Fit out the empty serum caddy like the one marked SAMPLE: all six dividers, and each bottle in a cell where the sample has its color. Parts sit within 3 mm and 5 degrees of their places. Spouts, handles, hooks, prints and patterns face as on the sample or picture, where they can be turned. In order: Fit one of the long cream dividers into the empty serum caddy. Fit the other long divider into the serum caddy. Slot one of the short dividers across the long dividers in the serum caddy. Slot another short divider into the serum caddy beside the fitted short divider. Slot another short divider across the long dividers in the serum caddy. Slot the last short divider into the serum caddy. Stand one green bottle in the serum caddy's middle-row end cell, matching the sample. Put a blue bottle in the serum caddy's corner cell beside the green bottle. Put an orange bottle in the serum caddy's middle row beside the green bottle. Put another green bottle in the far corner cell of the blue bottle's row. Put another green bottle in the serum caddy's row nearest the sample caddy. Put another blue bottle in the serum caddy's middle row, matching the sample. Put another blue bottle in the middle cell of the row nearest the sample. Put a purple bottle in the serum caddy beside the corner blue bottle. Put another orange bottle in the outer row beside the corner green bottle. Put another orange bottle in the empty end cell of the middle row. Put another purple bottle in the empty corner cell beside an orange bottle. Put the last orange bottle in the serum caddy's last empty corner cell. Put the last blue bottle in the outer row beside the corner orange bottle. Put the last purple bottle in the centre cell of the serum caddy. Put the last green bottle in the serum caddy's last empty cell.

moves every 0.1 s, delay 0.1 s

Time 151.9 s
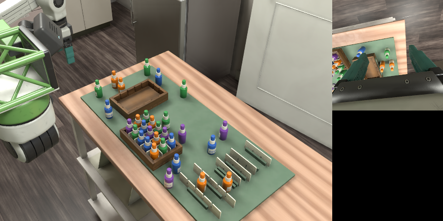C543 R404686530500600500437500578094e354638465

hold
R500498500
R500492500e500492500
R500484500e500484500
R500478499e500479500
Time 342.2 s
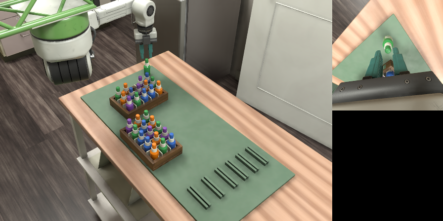C543 R478720583500600499598500517026e420652525

hold
R500509501501503500500
R500519501500506500500
R500524501
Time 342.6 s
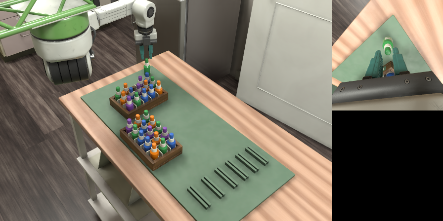C543 R478723583500600500599500515026e420653525

R500521500
R500513500
hold
hold
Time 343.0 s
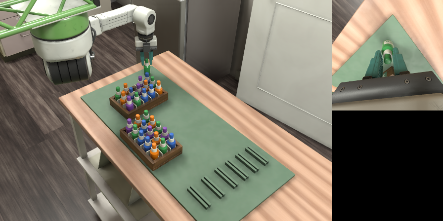C543 R478730583500600499599500513026e423657524

hold
hold
R500499500500500500474
hold
hold
R500500499
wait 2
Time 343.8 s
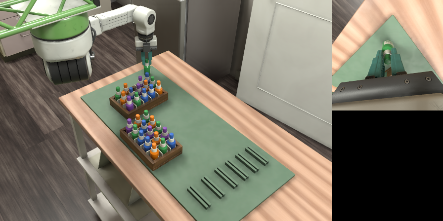C543 R478730583500600500599500513019e423657524

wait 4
R499501500
hold
hold
R499493500
R499484499501498500500
R499468497501490500500
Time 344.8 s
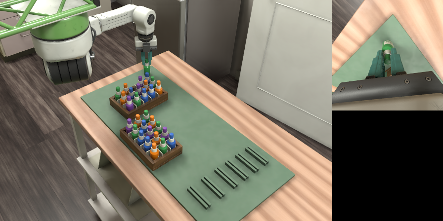C543 R478730583500600500599500513018e422657524

R498456492500481500500e484478503
R495449483499472500500
R492450473499466500500
R489457461499462500500
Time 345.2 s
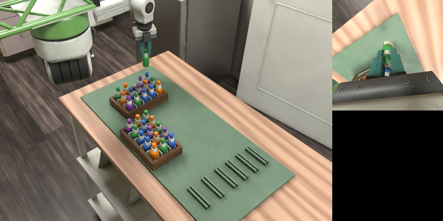C543 R477713579500600501593500537018e415649525

R487467452499461500500
R484482445499461500500e464504485
R484494443499461500500e466510482
R484503445499462500500
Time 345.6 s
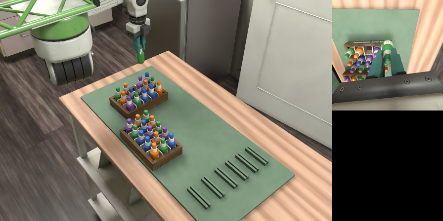C543 R472699560500600501559499581018e400648520

R487507451499465500500e476512483
R491510466499474500500e482502489
R495511482499484500500e490500494
R498508493499492500500
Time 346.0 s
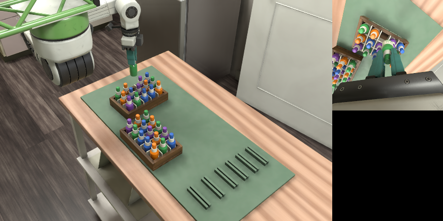C543 R467701541500600501514499599018e389651513

R500503497
hold
hold
R499508499
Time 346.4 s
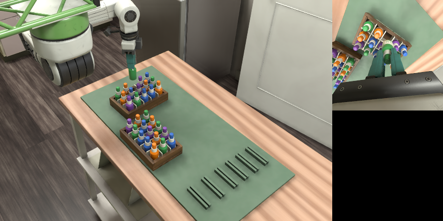C543 R466703539500600500507500600018e388652512

R498516499
R498525499
R500529499
R500526500
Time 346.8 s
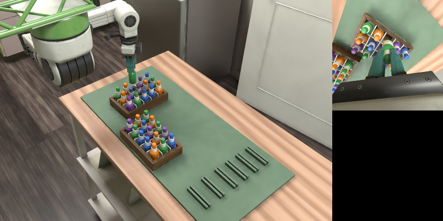C543 R466709539500600500507500600018e388656511

R500520500
R500522500
R500526500e502510497
R499523500
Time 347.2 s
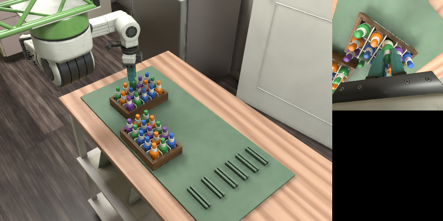C543 R466720539500600500507500600018e389661509

R500516500
R500507499
hold
R500500500
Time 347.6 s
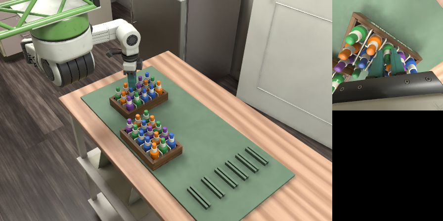C543 R466727539500600500507500600018e389664508

hold
R500500500500500501510
R500500500500500500508
hold
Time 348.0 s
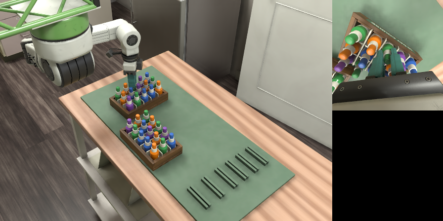C543 R466727539500600500507500600018e389664508

hold
hold
hold
hold
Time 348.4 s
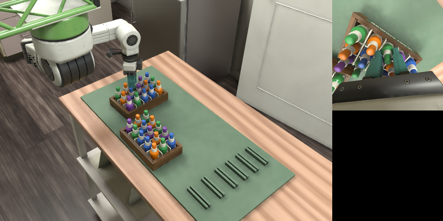C543 R466727539500600500507500600026e389664507

hold
R500490500
R500481500
R500476500
R500478499
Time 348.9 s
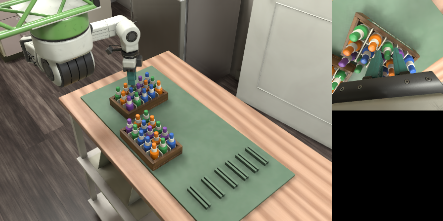C543 R466722539500600500507500600026e389663508

R500486500
hold
hold
hold
R500492499500500500540
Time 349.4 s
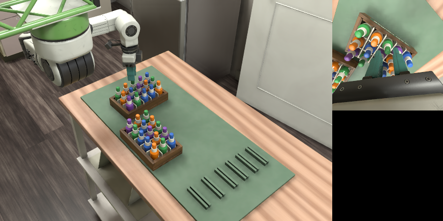C543 R466717539500600500507500600026e388660509

R499481499500500500540
R497465498500500500540
R495452496500500500540e495473506
R491447491500500500540e491467504
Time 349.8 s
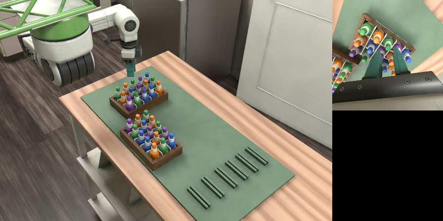C543 R465710538500600500507500600032e388656510

R487450488500500500540e484458500
R486466487500500500540e484467496
R487483489500500501535
R493495493
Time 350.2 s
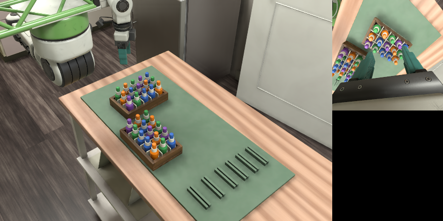C543 R460690534500600501507499600067e382641510

R497498497499500500500
hold
hold
hold
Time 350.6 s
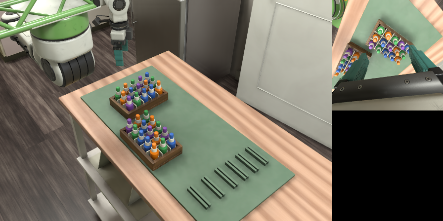C543 R459688532500600500507500600094e380641509

hold
hold
hold
hold
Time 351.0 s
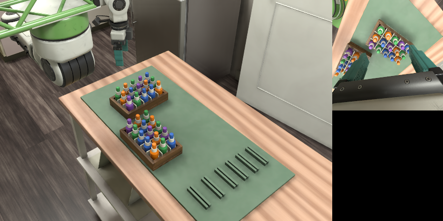C543 R459688532500600500507500600094e380641509

hold
hold
hold
hold
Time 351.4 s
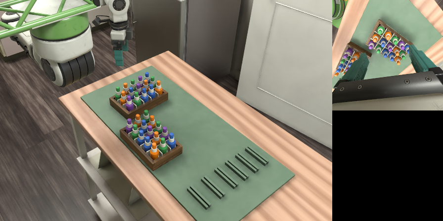C543 R459688532500600500507500600094e380641509

done
